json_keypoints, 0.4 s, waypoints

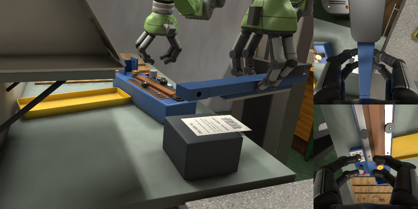R 484 25 120, -3 -17 -98, 98 -20 0, 30, tips 18 -23 131, 18 23 131, -18 23 131, -18 -23 131. L 483 396 160, 0 0 -100, 1 100 0, 29, tips 18 22 146, 18 -23 146, -18 -23 146, -18 22 146. Base. Camera 926 731 292, -50 -79 -35, -85 52 5
{"right": {"points": [487.6, 45.6, 238.2, 459.0, 30.0, 120.0, 508.3, 20.2, 120.1], "thumb": [18.4, -23.2, 130.9], "index": [18.4, 23.0, 131.0], "middle": [-18.4, 23.3, 130.8], "ring": [-18.4, -23.3, 130.9]}, "left": {"points": [482.6, 396.1, 279.8, 483.0, 420.4, 159.7, 482.6, 371.6, 159.8], "thumb": [18.5, 22.0, 145.7], "index": [18.4, -22.8, 145.8], "middle": [-18.4, -22.8, 145.8], "ring": [-18.4, 22.1, 145.8]}, "base": [0.0, 0.0, 0.000]}

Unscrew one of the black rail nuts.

{"right": {"points": [494.7, 88.7, 216.8, 464.3, 75.9, 98.7, 512.2, 60.2, 98.8], "thumb": [18.4, -22.8, 130.9], "index": [18.4, 23.1, 130.9], "middle": [-18.4, 23.1, 130.7], "ring": [-18.4, -22.9, 130.8]}, "left": {"points": [482.7, 396.0, 280.8, 483.0, 413.0, 160.8, 482.7, 378.7, 160.8], "thumb": [18.4, -11.8, 127.8], "index": [18.4, 23.0, 117.6], "middle": [-18.4, 22.7, 117.2], "ring": [-18.4, -22.9, 118.3]}, "base": [0.1, 0.0, 0.000]}
